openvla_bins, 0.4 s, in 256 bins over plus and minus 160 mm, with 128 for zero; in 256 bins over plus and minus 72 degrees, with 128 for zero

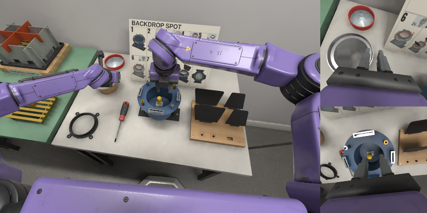R 16 -71 587, 1 40 91, 99 9 -5, 34. L -222 -149 749, 6 -19 98, 100 8 -5, 24. Base. Head 4 59. Camera 1415, 0 -52 -86

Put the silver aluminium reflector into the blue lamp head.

187 118 116 153 123 118 93 128 128 129 128 128 128 0 128 128 128 128 128
